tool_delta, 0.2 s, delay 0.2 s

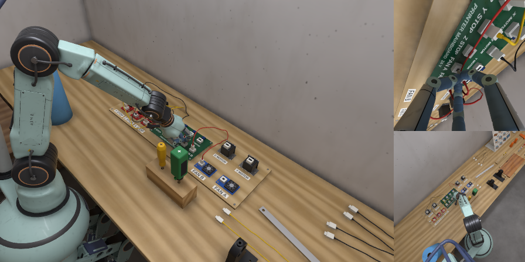R -26 760 756, 37 88 28, 56 -46 69, 2, tips 0 -3 144, 12 4 145, -11 3 145. Base. Camera 1679, 3 69 73, 100 -4 0

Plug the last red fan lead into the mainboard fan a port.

R500498504500500500502t500511493i480492488m521491486 B500500500
